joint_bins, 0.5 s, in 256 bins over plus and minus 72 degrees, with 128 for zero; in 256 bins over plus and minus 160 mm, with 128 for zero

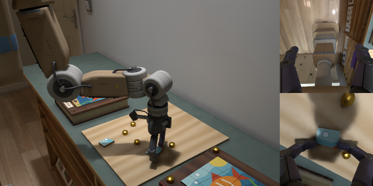R joints -6 4 119 89 35 -96 -101, -186 -533 13, 0 0 -100, 60 -80 0, 42, tips 0 -29 130, 0 29 131. L joints 116 -15 -94 90 -79 25 -73, 282 -30 330, 0 0 -100, 0 -100 0, 126, tips 0 75 146, 0 -74 147. Torso joints 663. Base. Camera -726 -132 551, 76 -48 -44, -55 -84 -3

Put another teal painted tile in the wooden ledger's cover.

125 126 124 134 129 121 131 55 128 130 127 128 125 127 128 128 128 128 128 128 128 255 128 128 128 128 128 128 128 128 128 128
